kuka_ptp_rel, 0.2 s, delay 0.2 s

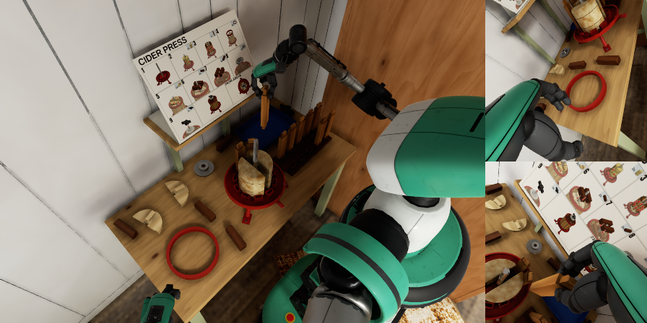R joints 75 29 -41 91 59 -101 19, 543 -126 500, -11 -5 -99, 91 39 -12, 13, tips 15 32 125, 24 60 126, 6 60 125, -10 42 56, -22 42 51. L joints 72 111 -97 99 144 -50 -89, 302 500 261, 8 -8 -99, -68 72 -11, 58, tips 15 -10 124, 24 -83 125, 6 -83 125, -10 -40 66, -21 -39 60. Torso joints 343. Base. Camera 38 474 1168, 43 -42 -80, -71 -71 -1

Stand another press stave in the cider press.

R: PTP_REL {A1 0.35, A2 -4.57, A3 -3.69, A4 -4.67, A5 -1.19, A6 4.30, A7 -0.86}
R: GRIP(0.0)
L: PTP_REL {A1 0.01, A2 0.15, A3 0.20, A4 0.13, A5 -0.09, A6 -0.12, A7 0.17}
L: GRIP(57.8)
SET_torso({t1 -1.2})
